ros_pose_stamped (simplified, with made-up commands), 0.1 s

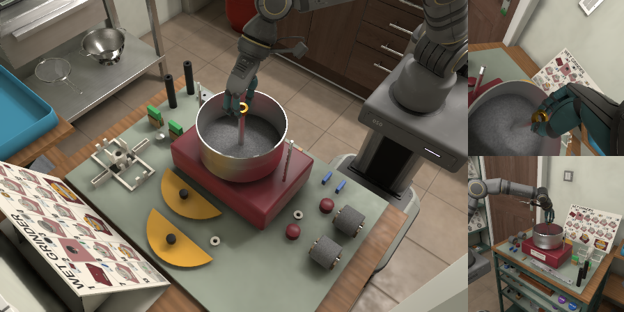R 531 -242 258, -2 0 -100, 100 1 -2, 21, tips 13 17 105, 18 50 106, 4 51 106. Base. Camera 950 93 828, -45 -38 -81, -65 76 0
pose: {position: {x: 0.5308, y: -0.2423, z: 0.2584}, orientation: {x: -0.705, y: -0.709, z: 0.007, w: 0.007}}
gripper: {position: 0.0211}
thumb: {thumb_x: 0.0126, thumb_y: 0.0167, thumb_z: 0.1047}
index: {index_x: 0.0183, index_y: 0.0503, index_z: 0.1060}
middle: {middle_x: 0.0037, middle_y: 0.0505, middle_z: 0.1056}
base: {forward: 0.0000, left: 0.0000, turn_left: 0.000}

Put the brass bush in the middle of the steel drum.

pose: {position: {x: 0.5306, y: -0.2421, z: 0.2512}, orientation: {x: -0.705, y: -0.709, z: 0.007, w: 0.007}}
gripper: {position: 0.0064}
thumb: {thumb_x: 0.0133, thumb_y: 0.0293, thumb_z: 0.1025}
index: {index_x: 0.0175, index_y: 0.0419, index_z: 0.1033}
middle: {middle_x: 0.0036, middle_y: 0.0461, middle_z: 0.1039}
base: {forward: 0.0001, left: 0.0001, turn_left: 0.000}
